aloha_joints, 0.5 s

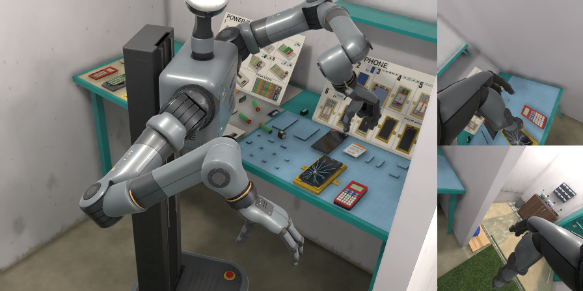R joints -35 55 63 136 82 -88 8, 353 -494 254, 0 0 -100, 100 0 0, 96, tips 17 -13 122, 29 106 123, 6 107 125, -18 107 121. L joints 111 40 -78 92 -101 102 -76, 525 -27 304, 0 0 -100, -84 -55 0, 38, tips 17 -7 124, 26 -79 125, 6 -44 75, -13 -40 67. Torso joints 668. Base. Camera 424 -1248 1026, -20 80 -57, 97 25 2
[1.941, 0.702, -1.368, 1.598, -1.759, 1.780, -1.331, 0.40, 0.017, -0.007, 0.124, 0.026, -0.079, 0.125, 0.006, -0.044, 0.075, -0.013, -0.040, 0.067, -0.616, 0.965, 1.092, 2.375, 1.435, -1.536, 0.136, 1.00, 0.017, -0.013, 0.122, 0.029, 0.106, 0.123, 0.006, 0.107, 0.125, -0.018, 0.107, 0.121, 0.668, 0.000, 0.000, 0.000]

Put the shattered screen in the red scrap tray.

[2.112, 0.696, -1.730, 1.615, -1.422, 1.801, -0.782, 0.33, 0.017, -0.014, 0.123, 0.026, -0.077, 0.125, 0.006, -0.044, 0.075, -0.013, -0.040, 0.066, -0.616, 0.966, 1.091, 2.375, 1.434, -1.535, 0.137, 1.00, 0.017, -0.013, 0.122, 0.029, 0.106, 0.124, 0.006, 0.107, 0.125, -0.018, 0.107, 0.121, 0.669, 0.000, 0.000, -0.001]
